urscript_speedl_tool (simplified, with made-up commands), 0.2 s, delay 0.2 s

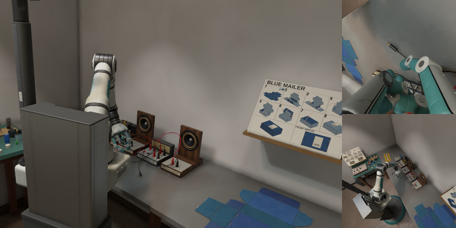R -203 662 1362, 46 78 -42, 34 28 90, 27, tips 0 24 110, 15 -5 147, -16 -19 81, -10 13 147, -15 -5 147. Base. Camera 787, 3 30 95, 100 -9 0

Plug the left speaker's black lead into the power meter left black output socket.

speedl(in_tool([0.006, 0.014, 0.083, 0.10, -0.17, -0.68]), a=5)
rq_move(210)
set_thumb([0.000, 0.000, 0.000])
set_index([0.000, 0.000, 0.000])
set_middle([0.000, 0.000, 0.000])
set_ring([0.000, 0.000, 0.000])
set_little([0.000, 0.000, 0.000])
set_base([0.000, 0.000, 0.00])
